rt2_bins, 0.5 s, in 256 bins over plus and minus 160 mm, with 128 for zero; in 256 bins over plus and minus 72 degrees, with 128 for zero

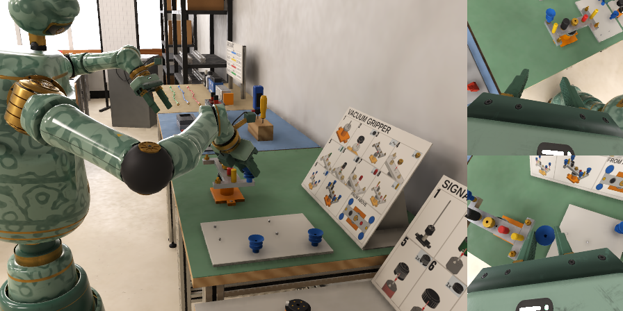R 565 -204 149, 57 30 -76, 46 -89 0, 35. L 425 258 238, 44 -46 -77, -72 -70 1, 64. Base. Camera 151 -1218 555, 32 89 -32, 94 -34 0

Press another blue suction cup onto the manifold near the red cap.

0 120 157 141 128 128 134 197 128 128 128 128 128 128 107 128 128 128
